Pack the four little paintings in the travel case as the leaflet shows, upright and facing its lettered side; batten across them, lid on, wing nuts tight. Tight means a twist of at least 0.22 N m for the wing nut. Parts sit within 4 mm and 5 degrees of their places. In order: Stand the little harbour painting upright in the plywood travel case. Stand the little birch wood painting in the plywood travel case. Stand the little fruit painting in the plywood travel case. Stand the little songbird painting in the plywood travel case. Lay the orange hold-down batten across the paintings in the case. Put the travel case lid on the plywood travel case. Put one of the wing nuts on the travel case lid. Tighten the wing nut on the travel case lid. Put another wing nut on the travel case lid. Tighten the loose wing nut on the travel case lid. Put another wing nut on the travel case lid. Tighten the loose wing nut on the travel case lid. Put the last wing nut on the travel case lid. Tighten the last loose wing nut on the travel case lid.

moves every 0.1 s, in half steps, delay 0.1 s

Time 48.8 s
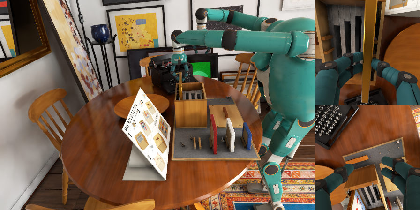C526 R565602638501600501594499465050t500466645i512533647m488533647e622556683 L523618570502600500400502509010t500514644i512486646m488486646e578561521

L500544500
L502556500
L502554500500500502500
L502552500
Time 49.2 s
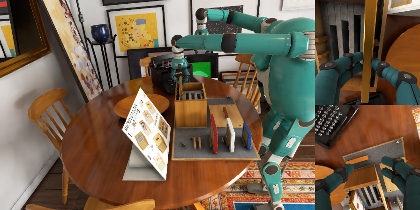C526 R565602638501600501594499465050t500466645i512533647m488533647e622556683 L523626570502600499400503509010t500514644i512486646m488486646e577565520

L502546500500500502500
L502538500
L502532500
L502516500
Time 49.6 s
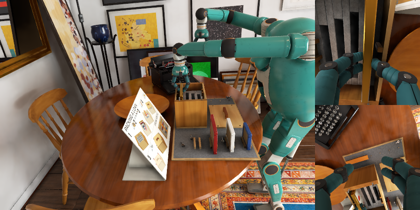C526 R565602638501600501594499465050t500466645i512533647m488533647e622556683 L523637570501600499400501509010t500514644i512486646m488486646e577570519

L500504500
hold
hold
L502500500t500485493i500513494m500513495
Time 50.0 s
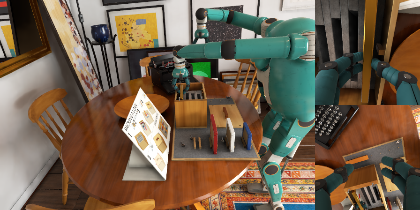C526 R565602638501600501594499465050t500466645i512533647m488533647e622556683 L523639570501600499400501509010t500514644i512486646m488486646e577571519

Lt500495498i500505498m500505498
L502498500t500501500i500499500m500499500
L504492500t500502500i500498500m500498500
L502466500t500503500i500497500m500497500
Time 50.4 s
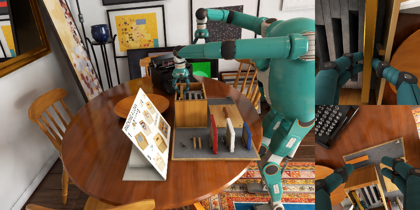C526 R565602638501600501594499465050t500466645i512533647m488533647e622556683 L523639570501600500400501509012t500515645i512486646m488486646e577571519

L503442494t500503500i500495500m500495500
L515444464t500510500i500489500m500489500
L528464431i500490500
L538480410502500500500t500508500
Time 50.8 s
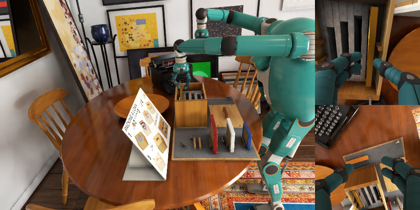C526 R565602638501600501594499465050t500466645i512533647m488533647e622556683 L525630567501600499400501509023t500520645i512481646m488480646e575565512

L545490397
L548496391
L546500391e525478381
L546500391
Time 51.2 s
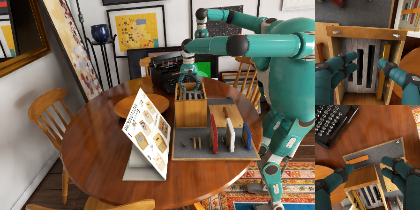C526 R565602638501600501594499465050t500466645i512533647m488533647e622556683 L534627546500600500400500509037t500528645i512474647m488474646e576559484

L546500391
L546502391
L546502391
L544508393500502500500
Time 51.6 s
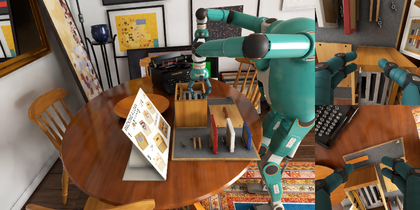C526 R565602638501600501594499465050t500466645i512533647m488533647e622556683 L544627522500600500400500509038t500528645i512473647m488474646e585556461

L545518397
L538534410
L530552433
L518560458e520514476
